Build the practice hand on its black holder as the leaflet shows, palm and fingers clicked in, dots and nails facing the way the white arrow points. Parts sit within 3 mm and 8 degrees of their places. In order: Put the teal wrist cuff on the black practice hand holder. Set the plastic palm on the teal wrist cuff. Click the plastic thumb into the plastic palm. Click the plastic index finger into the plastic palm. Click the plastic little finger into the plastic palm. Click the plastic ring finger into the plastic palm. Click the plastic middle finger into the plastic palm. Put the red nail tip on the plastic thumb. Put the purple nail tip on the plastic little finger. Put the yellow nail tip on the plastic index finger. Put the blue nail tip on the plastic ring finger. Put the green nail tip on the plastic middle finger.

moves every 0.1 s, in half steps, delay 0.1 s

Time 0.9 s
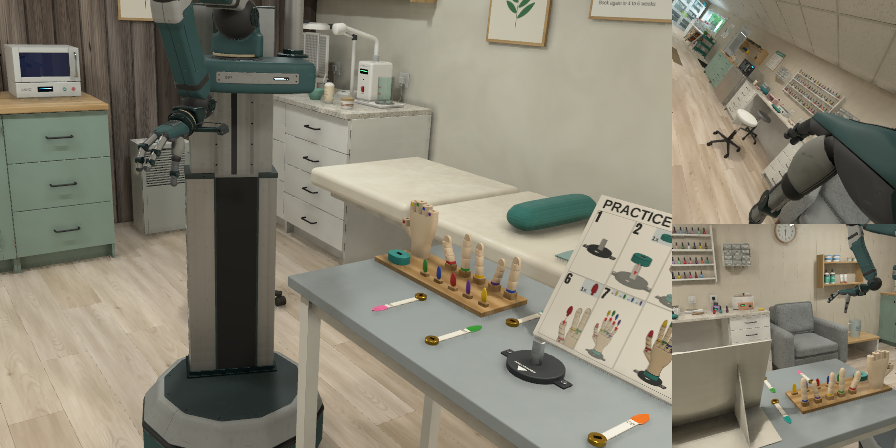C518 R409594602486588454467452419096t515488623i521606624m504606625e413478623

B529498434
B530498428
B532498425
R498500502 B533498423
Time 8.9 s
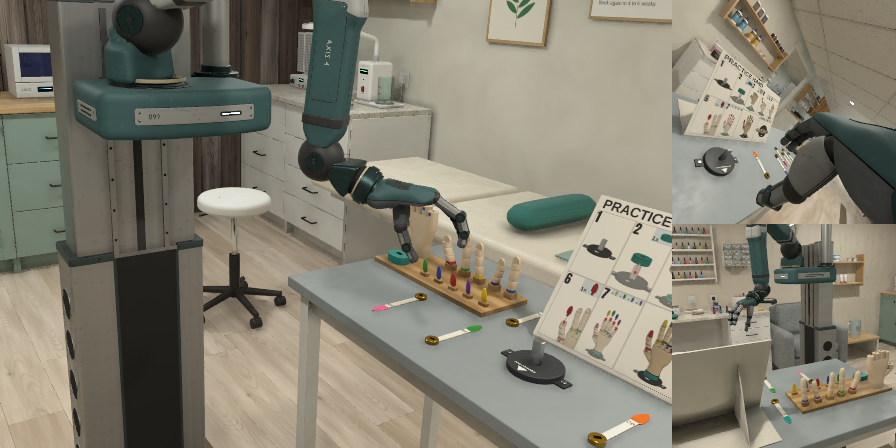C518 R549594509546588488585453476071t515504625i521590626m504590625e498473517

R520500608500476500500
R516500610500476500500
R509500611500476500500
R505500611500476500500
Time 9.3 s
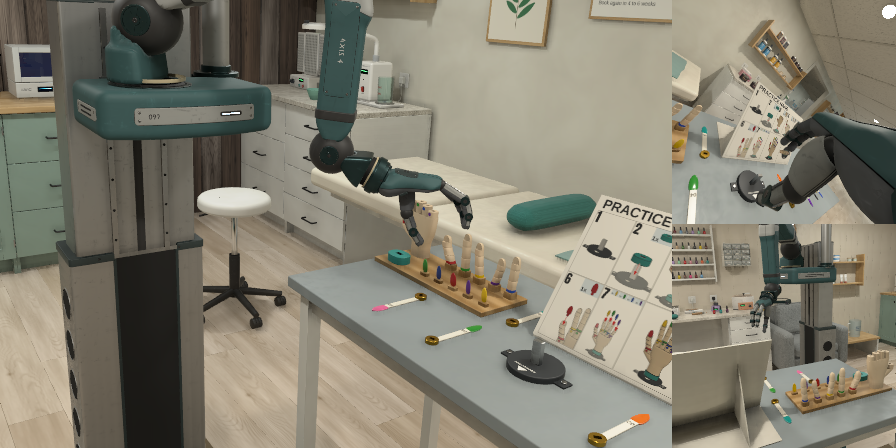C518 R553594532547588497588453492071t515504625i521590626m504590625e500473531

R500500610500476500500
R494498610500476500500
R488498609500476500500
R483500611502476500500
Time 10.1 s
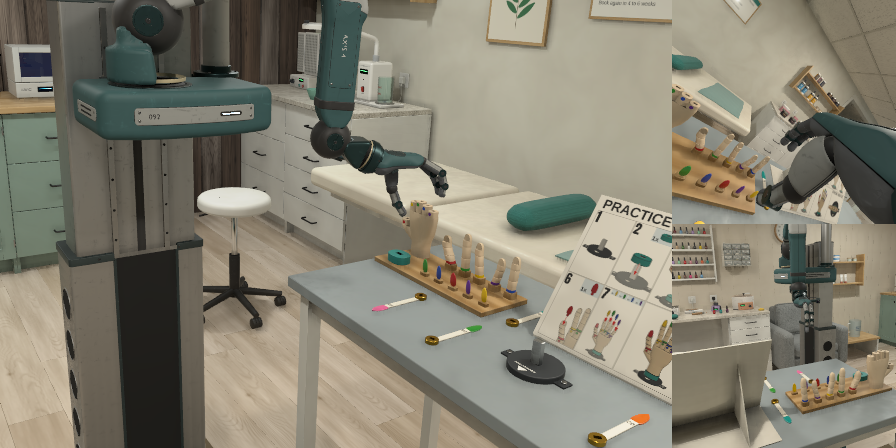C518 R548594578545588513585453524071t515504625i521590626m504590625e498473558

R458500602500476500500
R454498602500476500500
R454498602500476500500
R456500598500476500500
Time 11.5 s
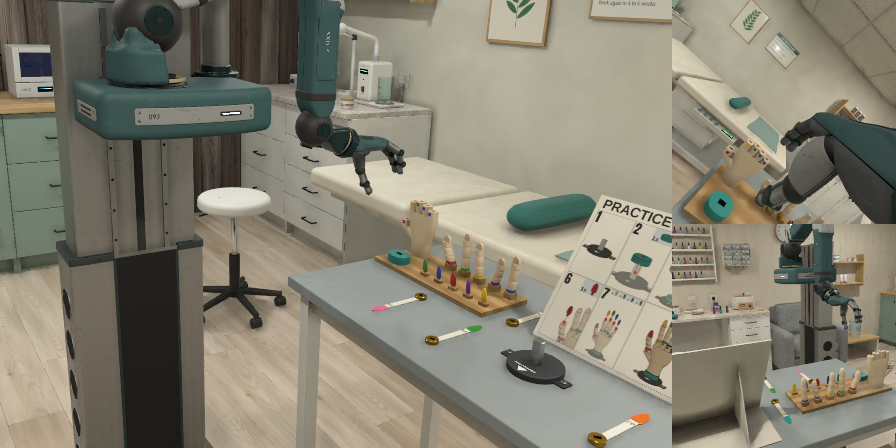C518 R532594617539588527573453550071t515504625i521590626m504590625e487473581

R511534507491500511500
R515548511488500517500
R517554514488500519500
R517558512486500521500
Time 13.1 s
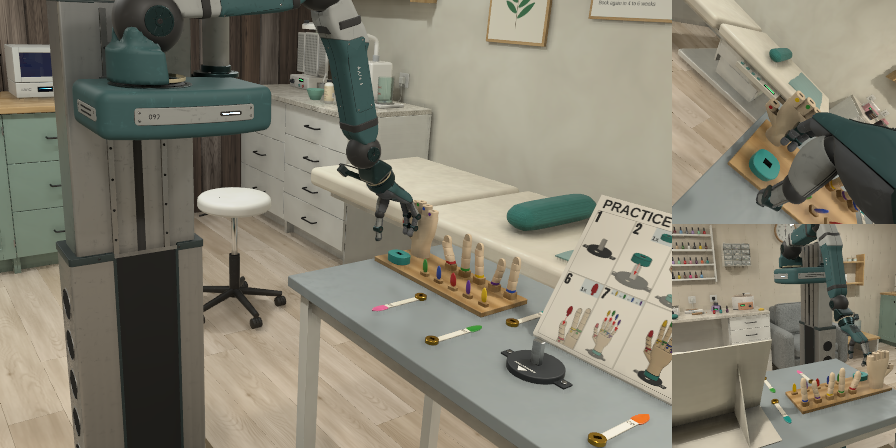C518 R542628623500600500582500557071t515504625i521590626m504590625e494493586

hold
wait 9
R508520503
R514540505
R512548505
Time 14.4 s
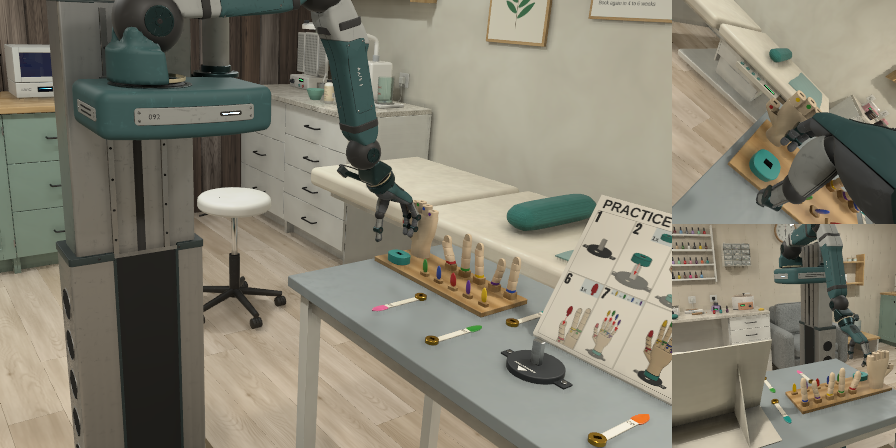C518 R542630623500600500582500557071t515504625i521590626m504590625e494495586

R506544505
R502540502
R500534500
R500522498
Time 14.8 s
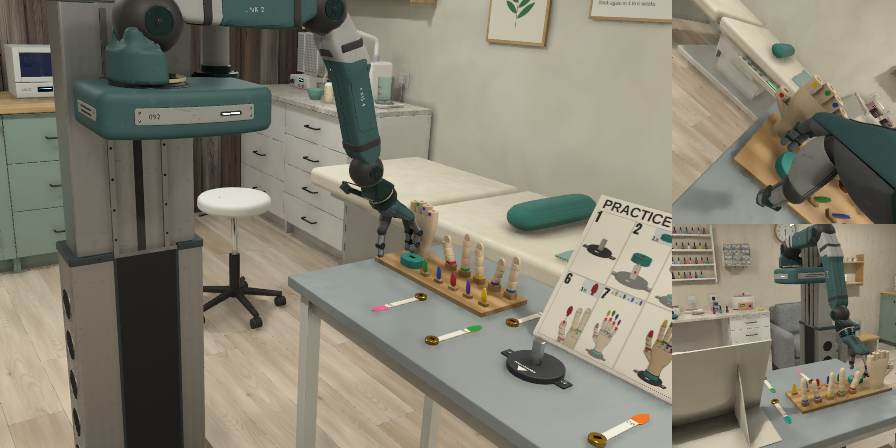C518 R544640624500600500582500557071t515504625i521590626m504590625e495505587

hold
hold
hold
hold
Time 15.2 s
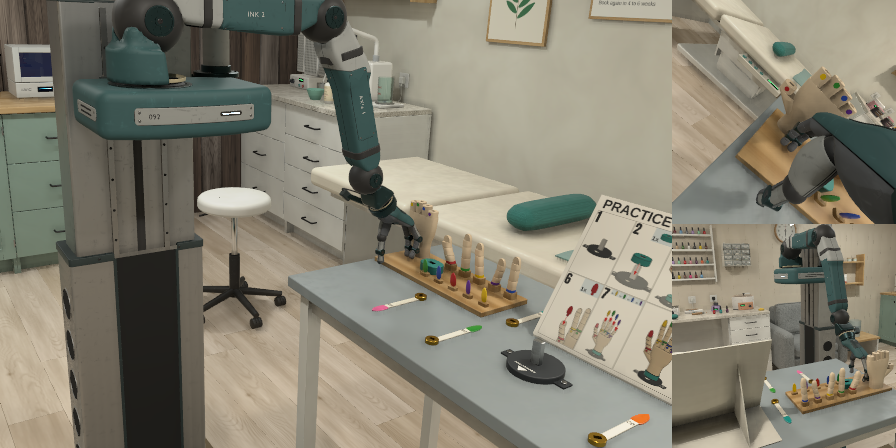C518 R544642624500600500582500557071t515504625i521590626m504590625e495508587

hold
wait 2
R503490494502502496500
R505480488507504493500
R512476479507504489500
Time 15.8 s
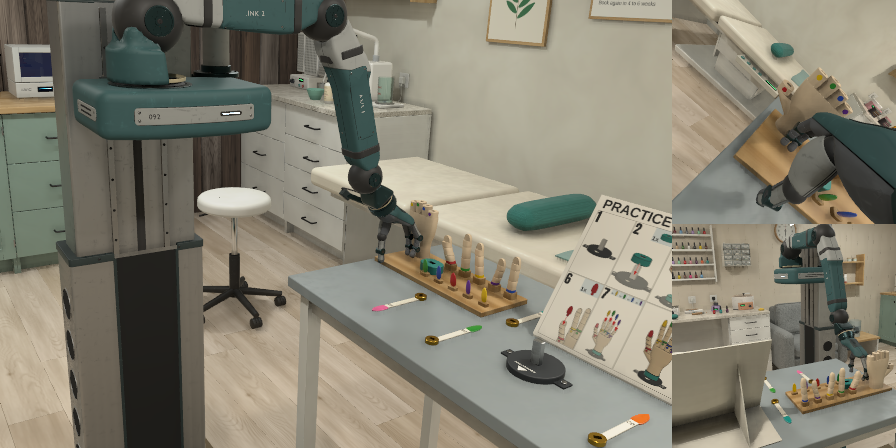C518 R544641624502600502583497556071t515504625i521590626m504590625e495507586

R517482469507506487500
R524490460507508489500
R529498453507510491500
R528500456505510492500
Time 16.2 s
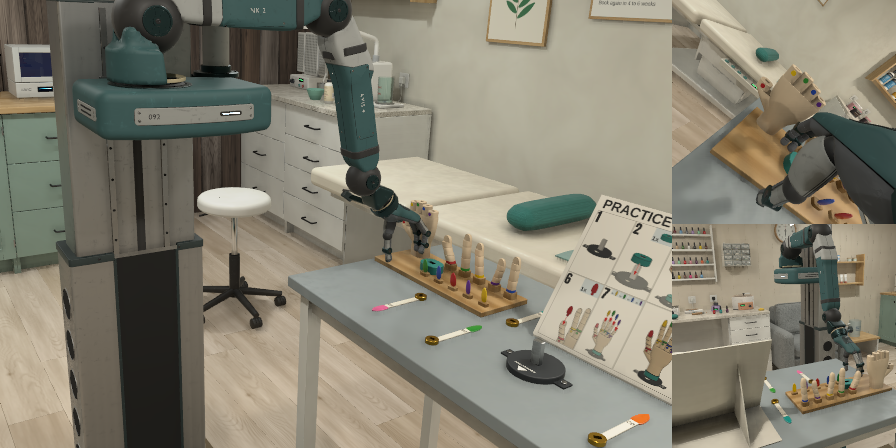C518 R549638617511599506585487551071t515504625i521590626m504590625e497505583

R521500466505508494500
R512500479502504496500
hold
hold
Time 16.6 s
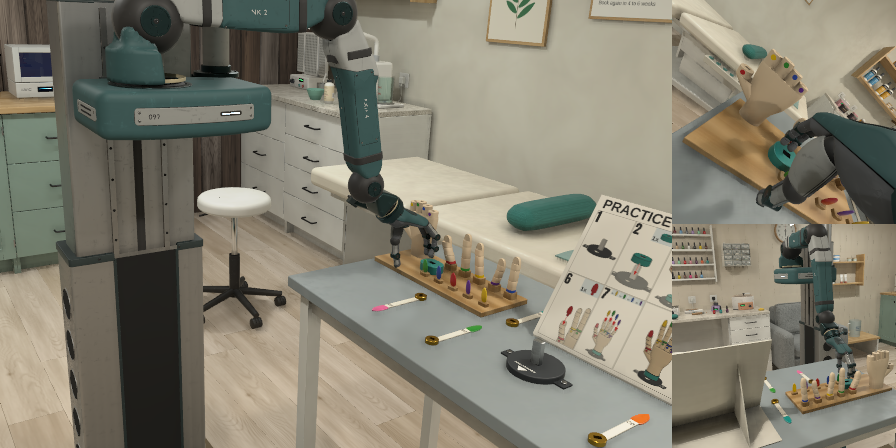C518 R553638611515599508587483546071t515504625i521590626m504590625e500506579

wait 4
R500508500
R498516500
R493514505500498500500
R487508515500496500500
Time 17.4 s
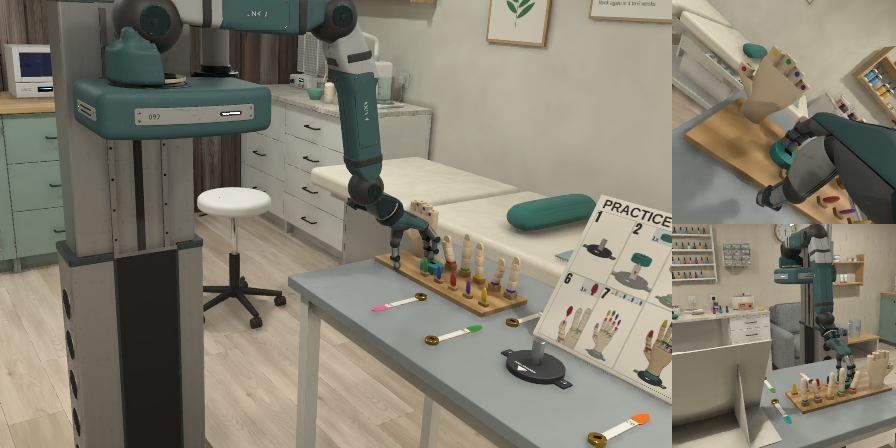C518 R553640611515599508587483546071t515504625i521590626m504590625e500508579

R480504520500494500500
R476502522500494500500
R472500521500494500500
R468500519500494500500
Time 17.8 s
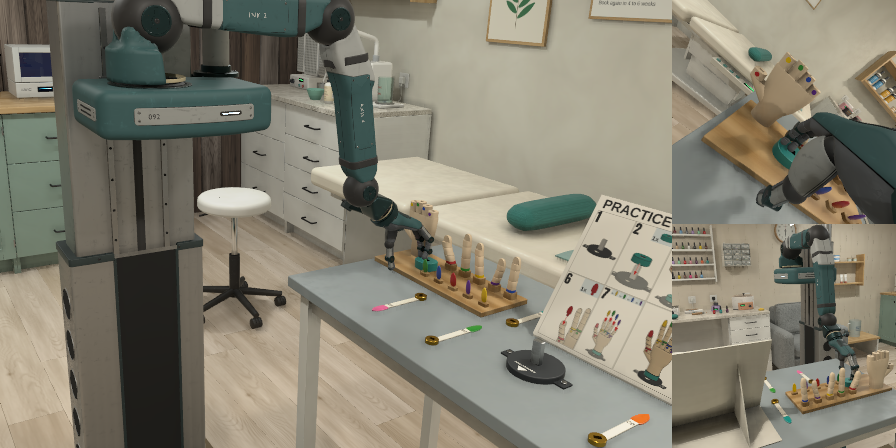C518 R549640614515598508585483549071t515504625i521590625m504590625e499508581

R466500515500494500500
R467500511500494500500m500501500
R467500509
R469500507500496500500i500499500
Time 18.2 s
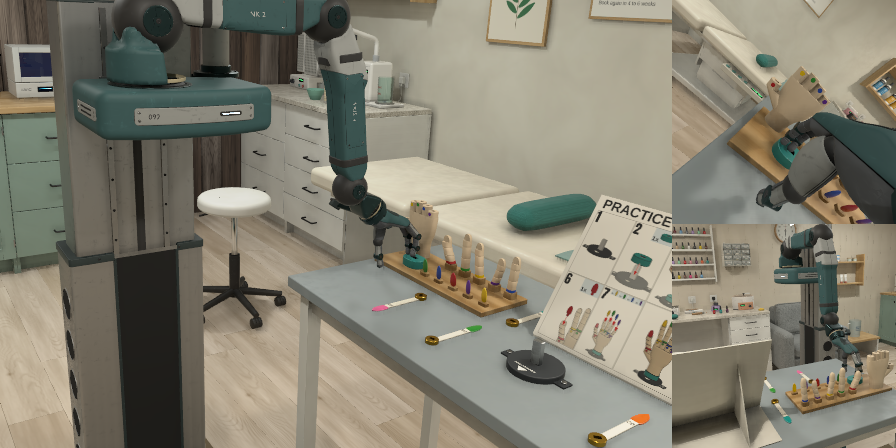C518 R542640618515598509583482553071t515504625i521590626m504590625e497507584

R480500504
Rm501499500
hold
hold
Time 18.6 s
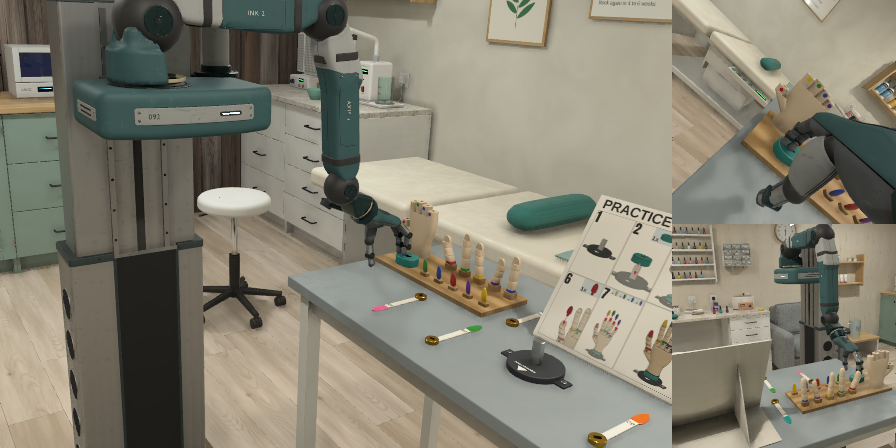C518 R538640618515598510582482555071t515504625i521590625m504591625e496507586

Rm500499500
R496502500
R490502495
R487498493
R486492495m500498500
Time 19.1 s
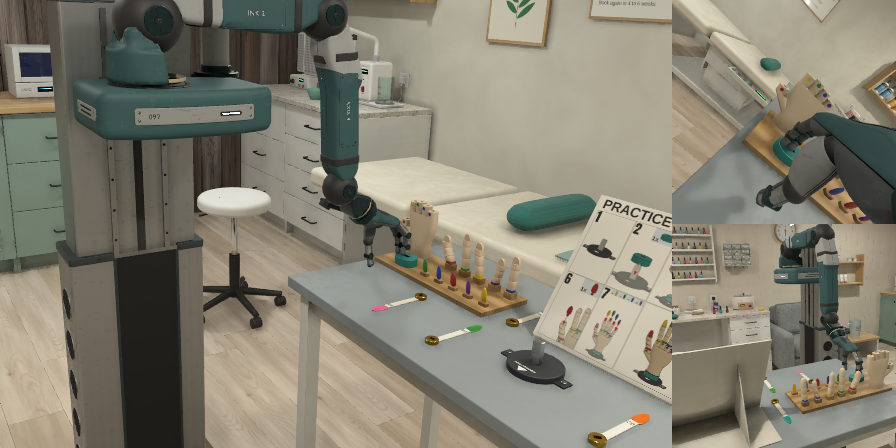C518 R537640618515598510582482555071t515504625i521590625m504591625e496507586

R496482500498500504500
R510470501495500508500
R526462504491500509500m500501500
R535464507489500513500
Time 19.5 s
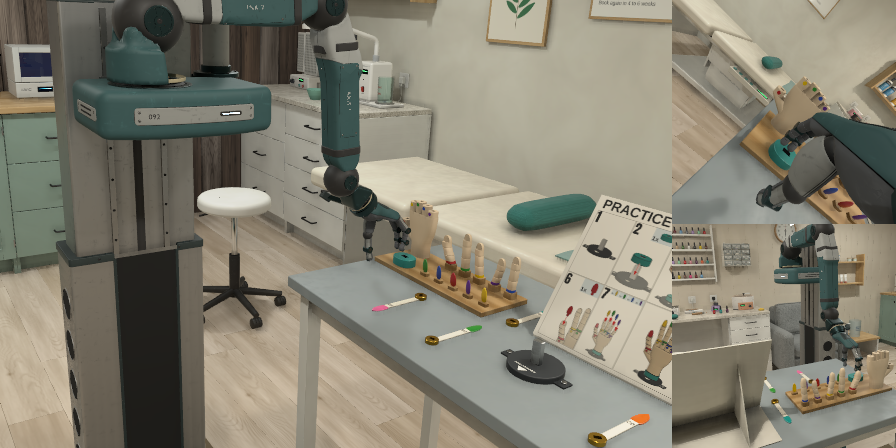C518 R537636617511599507582487555070t515504625i521589625m504589625e495502586

R535470507489500515500
R530476505489500513500
R520482502493500509500
R508492501
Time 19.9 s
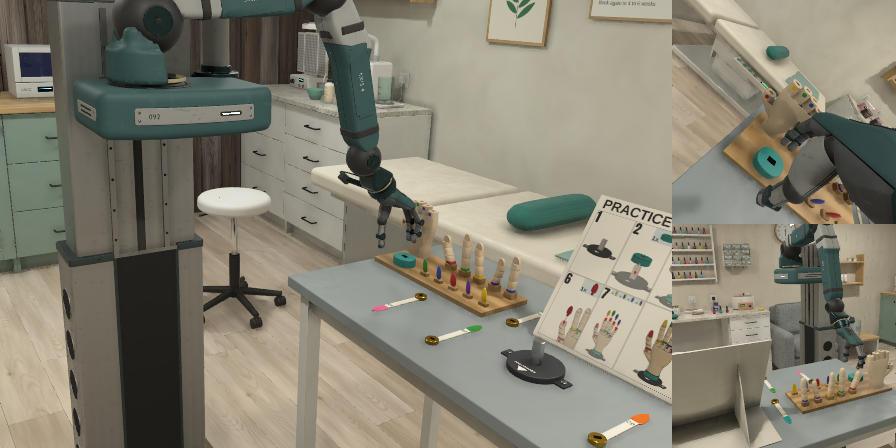C518 R544630619502600499583499556071t515504625i521589625m504590625e495495584

hold
hold
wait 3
R508516503
R515534507502502500500
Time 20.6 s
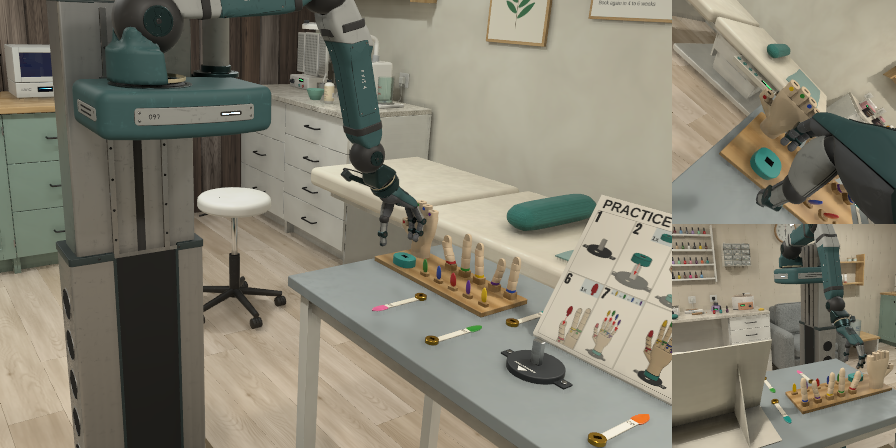C518 R544629619501600499583500556071t515504625i521589625m504590625e495494583

R512544505502504502500
R506542503
R502538500
R500532500
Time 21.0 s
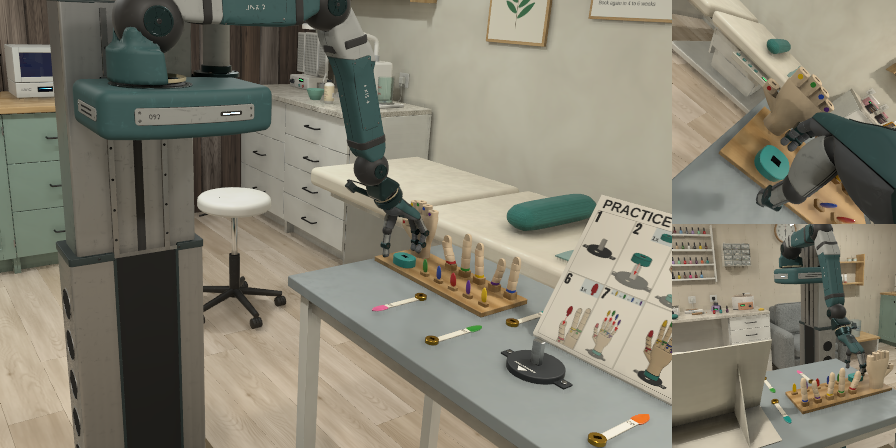C518 R547638620500600499584501554071t515504625i521589625m504590625e497503584

R500520500
hold
hold
hold
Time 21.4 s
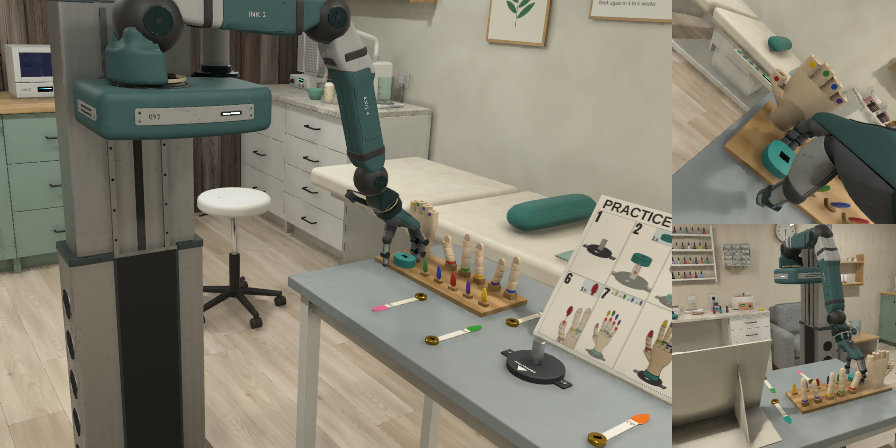C518 R547642620500600499584500554071t515504625i521589625m504590625e497508584

Rt500503500i500495500m500495500
hold
Ri500496500m500495500
Rt500503500i500495500m500495500
Rm500495500
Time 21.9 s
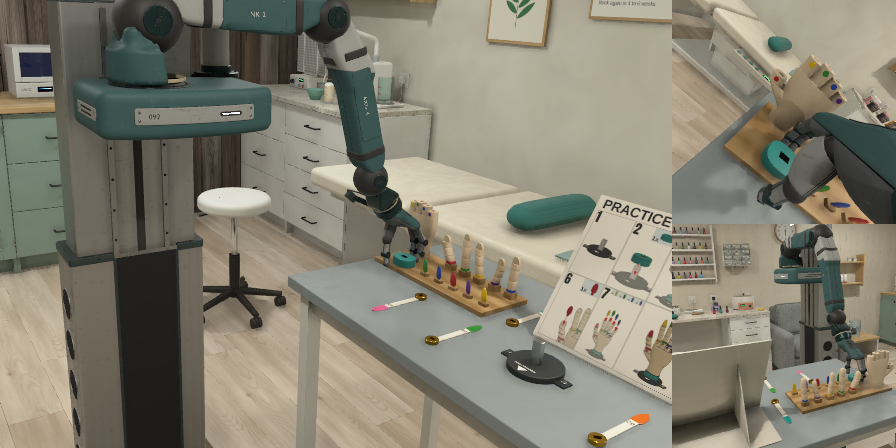C518 R547642620500600499584500554064t515506625i521585625m504585625e497508584

Rt500503500i500495500m500495500
Rt500503500i500495500m500495500
Rt500503500i500495500m500495500
Rt500503500i500495500m500495500
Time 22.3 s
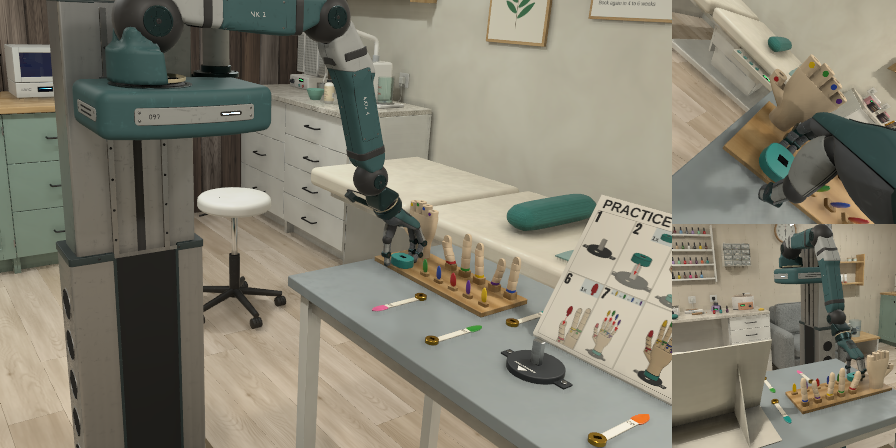C518 R547642620500600499584500554055t515509625i521579626m504579625e497508584

Rt500503500i500495500m500495500
Rt500504500i500494500m500495500
Rt500505500i500494500m500495500
Rt500505500i500494500m500495500
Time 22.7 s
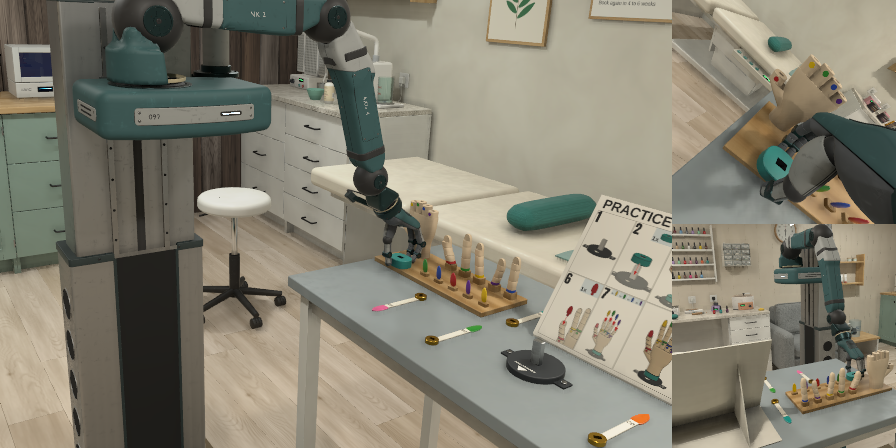C518 R547642620500600499584500554045t515513625i521573626m504573625e497508584

Rt500500499i500499500m500495500
Rt500505499i500497499m500499499
Rt501513498i500492498m500498499
Rt501521497i500488497m500496498
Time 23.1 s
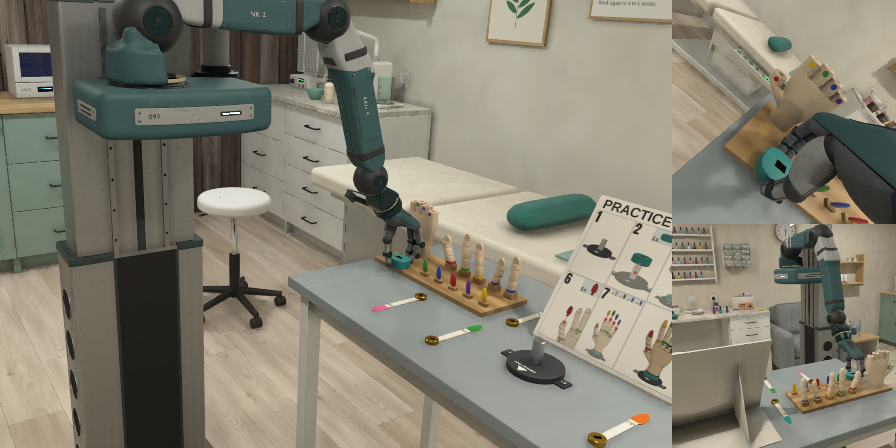C518 R547642620500600499584500554041t515514624i521570626m504570626e497508584

Rt501521496i499487497m500494498
Rt501521496i499486496m500492498
hold
hold
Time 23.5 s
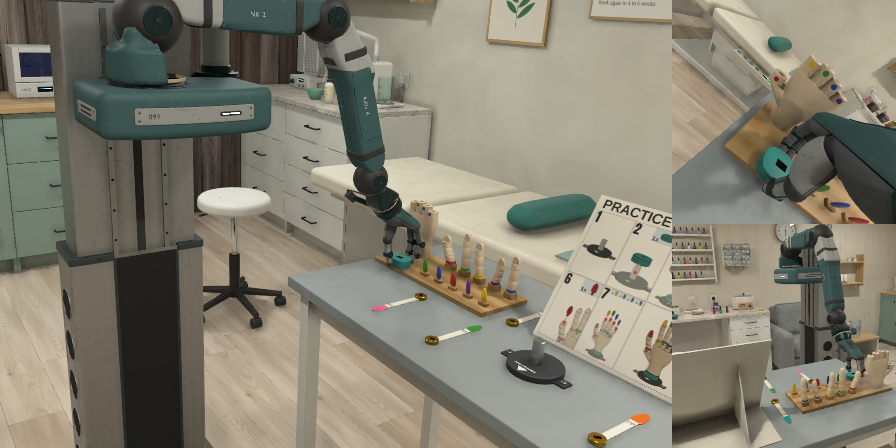C518 R547642620500600499584500554038t515517624i521569625m504570625e497508584

R496470498
R490440495
R477418486502502500500
R462410474
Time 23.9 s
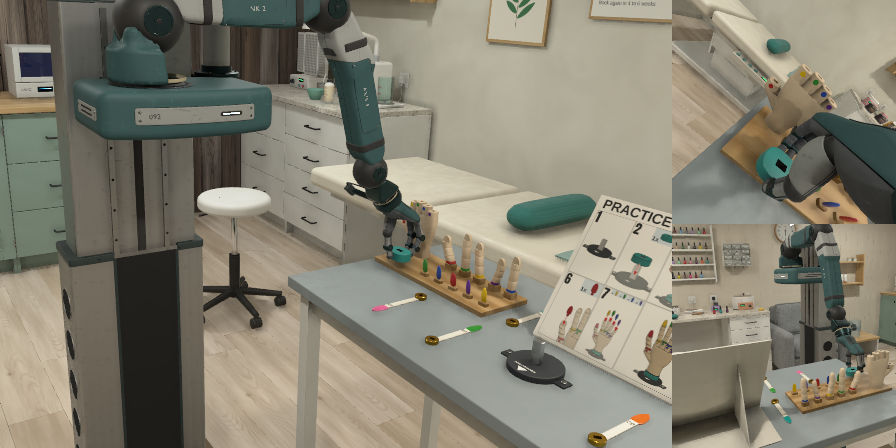C518 R546636619500600500584500554038t515516624i521569625m504570625e496501584

R451410467
R443420464
R443446466
R449474469498498502500
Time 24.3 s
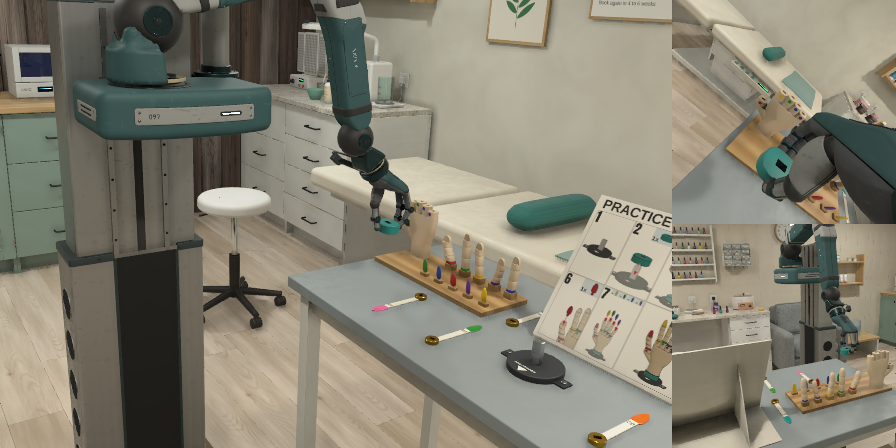C518 R536617613501600501585499553038t515516624i521569625m504570625e492481581

R470492481
R490498495
hold
hold
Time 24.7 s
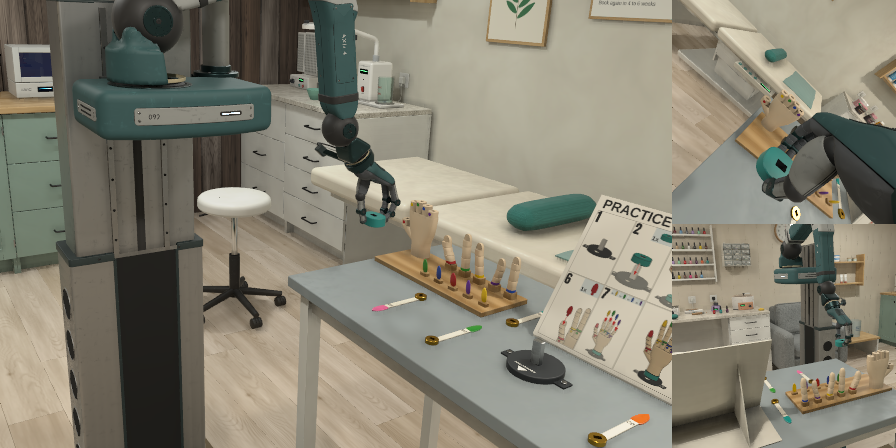C518 R529614609500600500584500554038t515516624i521569625m504570625e490475580

hold
B504500500
B512500500
B521500500
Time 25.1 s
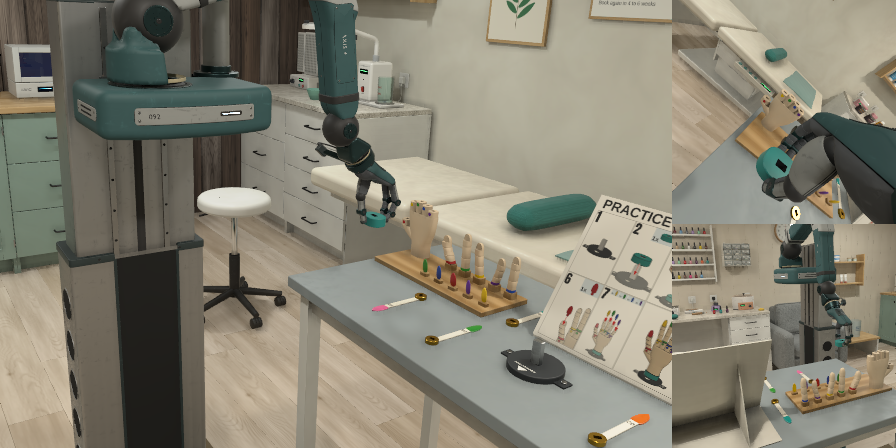C518 R529614608500600499584500554038t515516624i521569625m504570625e490475579

B530500500
B538500500
B545500500
B551500500
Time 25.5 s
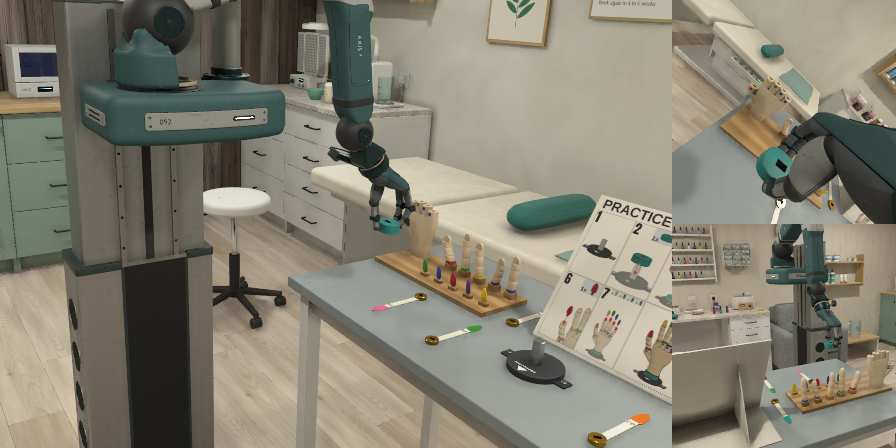C518 R537614597500600500584500554038t515516624i521569625m504570625e497475569

B557500500
B562500501
R500500498 B565500501
B568500501
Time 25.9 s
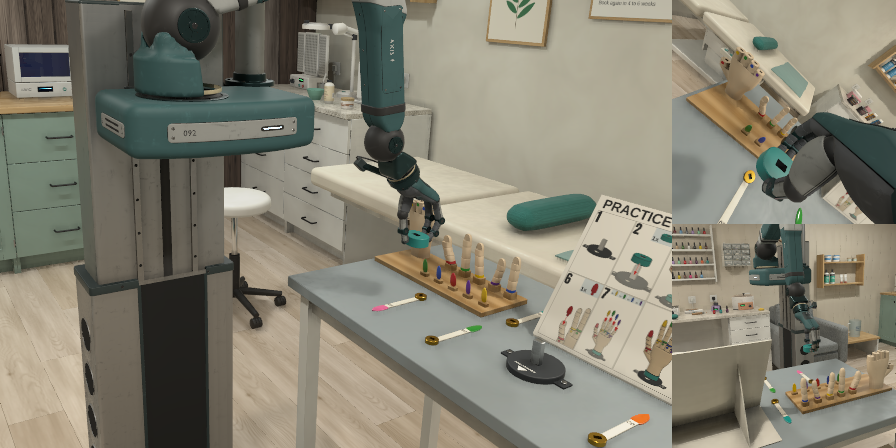C518 R551614575500600500584500554038t515516624i521569625m504570625e511475549

B570500500
B571500500
B569500500
B567500500
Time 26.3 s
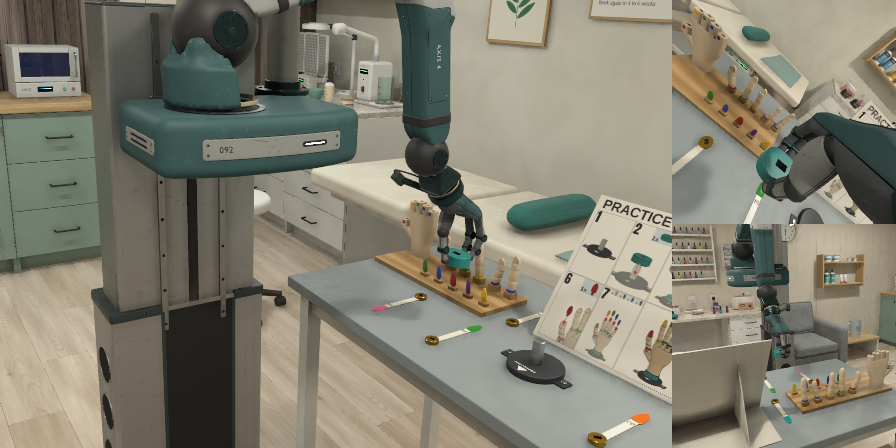C518 R568614550500600500584500554038t515516624i521569625m504570625e527475524

B565500501
B561500501
B556500500
B550500500
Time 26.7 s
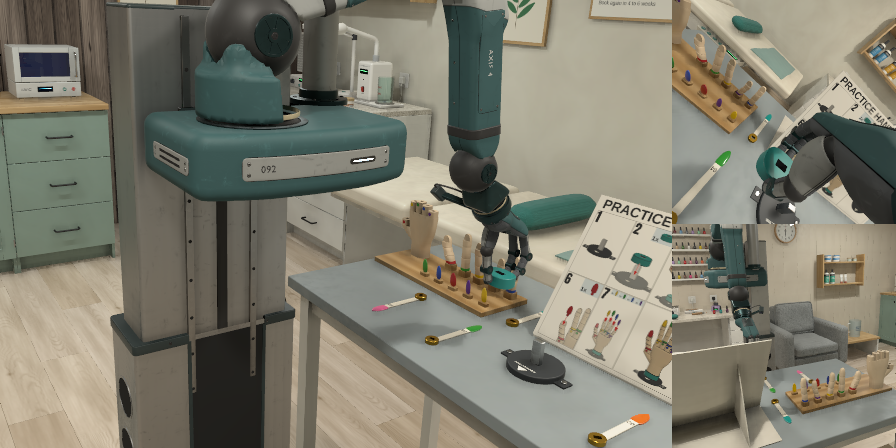C518 R584614527500600500584500554038t515516624i521569625m504570625e543475501

B543500500
B536500500
B528500500
B520500500
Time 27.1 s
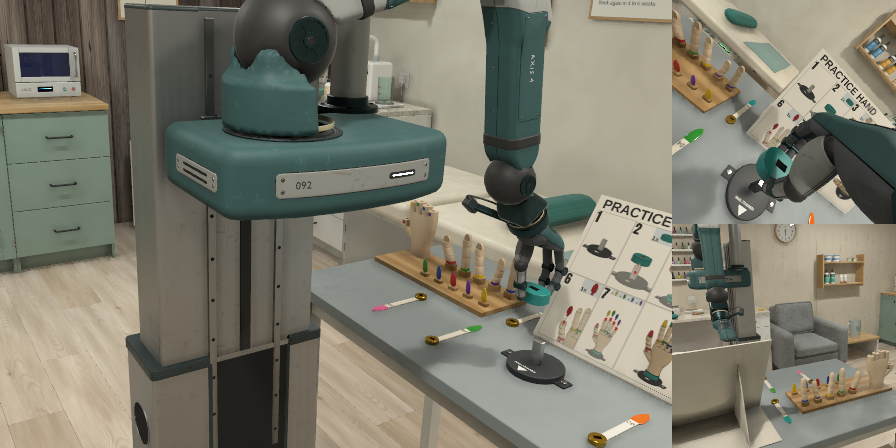C518 R594614513500600500584500554038t515516624i521569625m504570625e554475485

B511500500
hold
hold
hold
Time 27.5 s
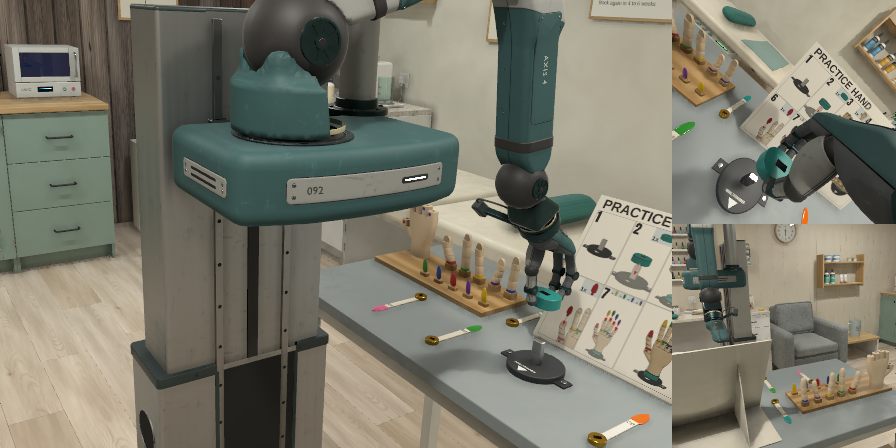C518 R596614509500600500584500554038t515516624i521569625m504570625e557475480

hold
hold
hold
hold
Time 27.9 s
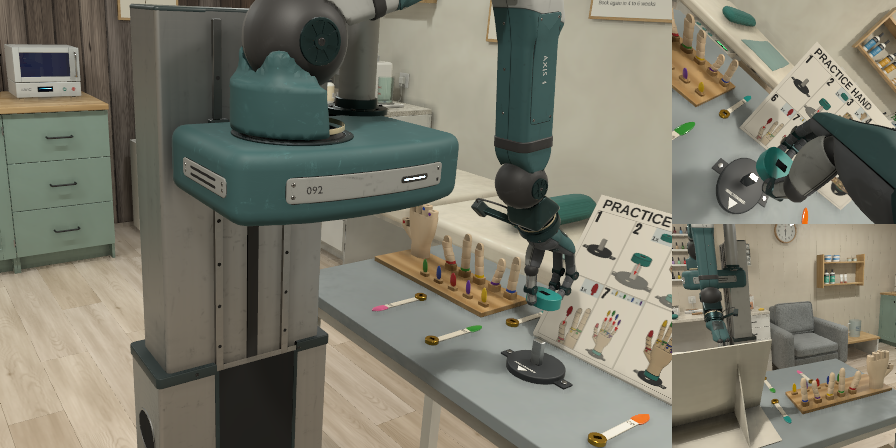C518 R596614509500600500584500554038t515516624i521569625m504570625e557475480

hold
hold
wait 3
R502528500
R504556500
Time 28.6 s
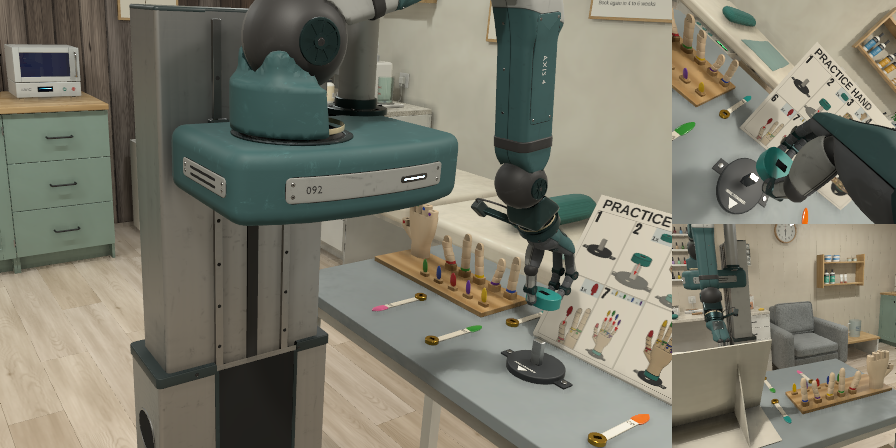C518 R596615509500600500584500554038t515516624i521569625m504570625e557475480

R504568500
R504564500
R500550500500500498500
R500540500
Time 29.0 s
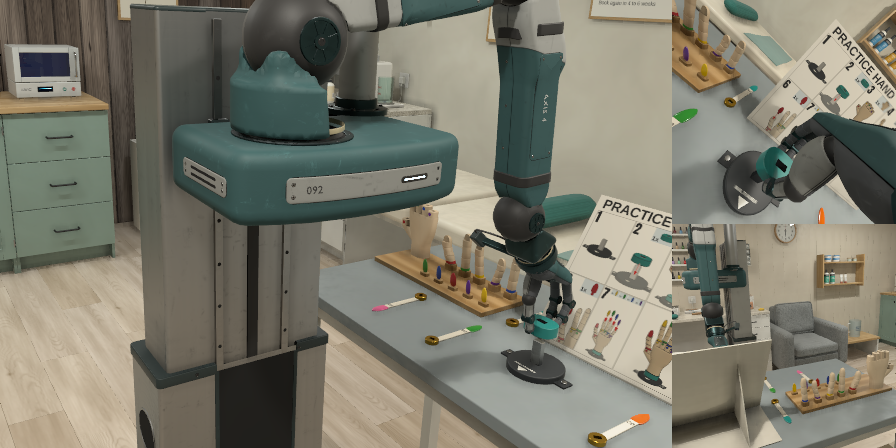C518 R597629510500600499584501554038t515516624i521569625m504570625e561488482

R500538500
R500544500
R498546500
R498542500
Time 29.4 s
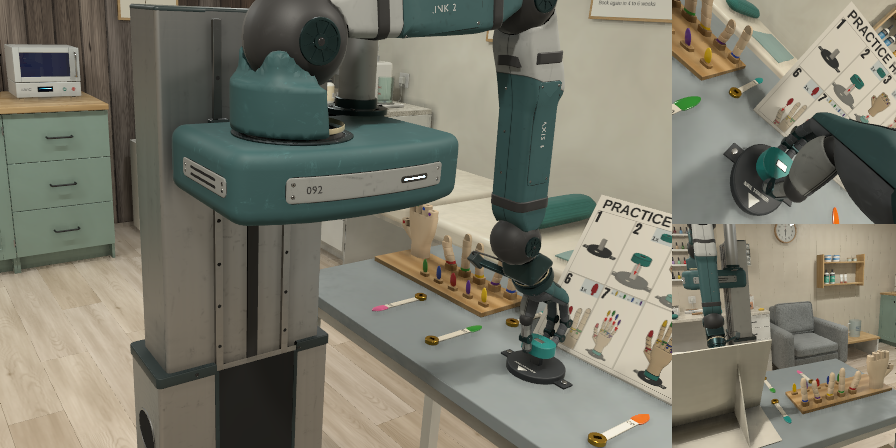C518 R597638510500600500584500554038t515516624i521569625m504570625e563497484

R498526500
hold
hold
hold
Rt501516498i500490498m500494498
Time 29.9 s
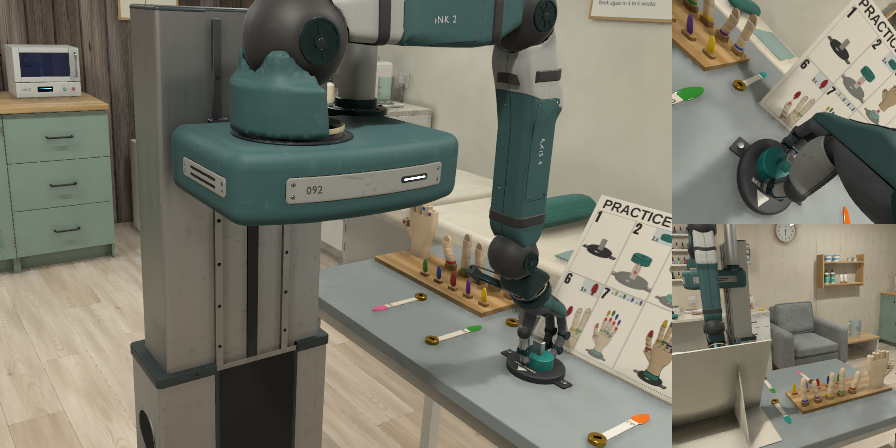C518 R597642510500600500584500554039t515516624i521569625m504570625e564503484

Rt500505499i500496499m500498499
Rt500499500i500501500m500501500
Rt500497500i500503500m500503500
Rt500495500i500505500m500505500
Rt500490500i500514500m500514500
Rt500495500i500512500m500512500
Rt501499500i500507500m500507500
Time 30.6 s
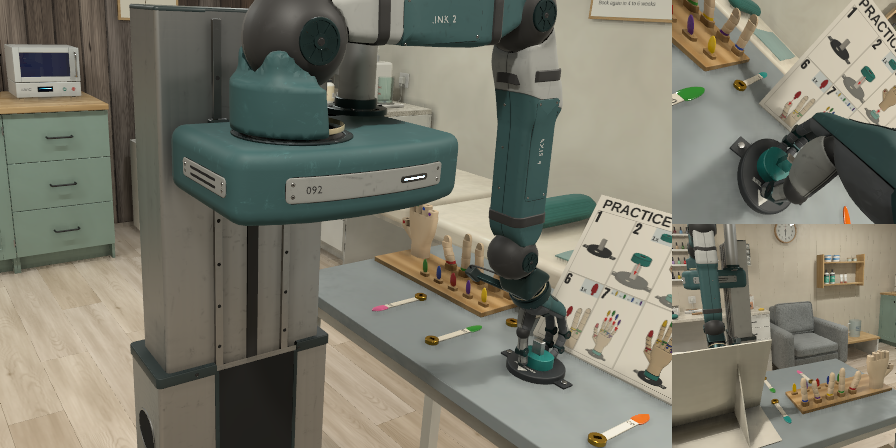C518 R597642510500600500584500554052t514510624i521577626m504577626e564503484

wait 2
Rt500501500
hold
R500496500
R500474500
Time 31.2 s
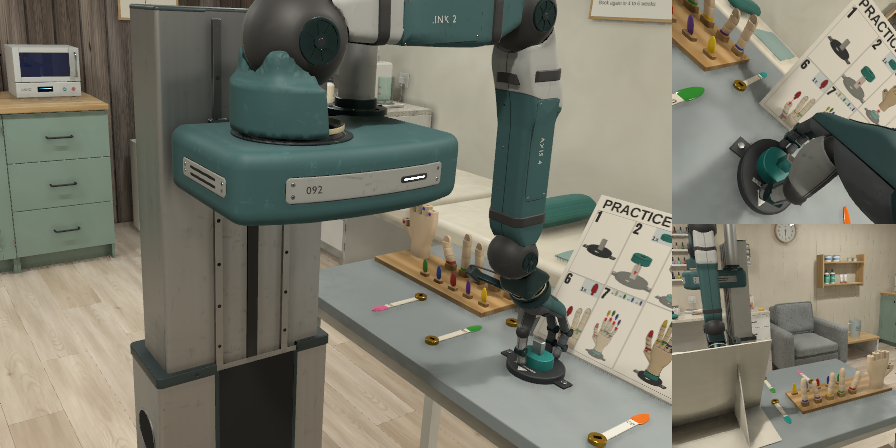C518 R597642510500600500584500554060t515509624i521584626m504584625e564503484

R500450500500500498500
R500434502502500496500
R502428504505500492500
R503430508507498487500
